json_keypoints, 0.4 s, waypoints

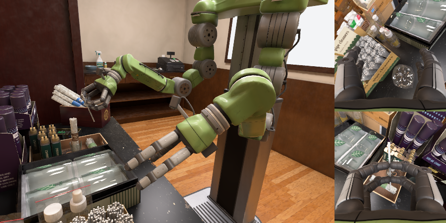R 659 -159 215, 73 27 -62, 50 -84 23, 0, tips 18 -8 130, 18 7 130, -18 6 131, -18 -6 131. L 609 317 208, 72 -28 -64, -64 -64 -43, 126, tips 18 74 147, 18 -74 147, -18 -74 147, -18 74 147. Camera 760 623 441, -49 -82 -31, -86 50 5
{"right": {"points": [571.1, -191.6, 289.5, 654.3, -150.6, 212.7, 664.3, -167.3, 217.2], "thumb": [18.3, -7.9, 130.3], "index": [18.4, 6.9, 130.4], "middle": [-18.4, 5.8, 130.7], "ring": [-18.4, -5.9, 130.8]}, "left": {"points": [523.6, 350.2, 285.3, 563.0, 270.0, 176.9, 655.9, 363.5, 239.9], "thumb": [18.4, 74.0, 146.6], "index": [18.4, -74.1, 146.5], "middle": [-18.4, -74.1, 146.5], "ring": [-18.4, 74.1, 146.5]}}

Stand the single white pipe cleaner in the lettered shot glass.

{"right": {"points": [616.4, -283.8, 253.9, 721.9, -249.1, 207.2, 727.0, -268.4, 208.9], "thumb": [18.3, -5.1, 129.0], "index": [18.4, 2.3, 127.8], "middle": [-18.4, 0.4, 127.7], "ring": [-18.4, -0.6, 127.8]}, "left": {"points": [523.7, 350.0, 285.3, 563.1, 269.9, 176.8, 656.0, 363.4, 239.9]}}
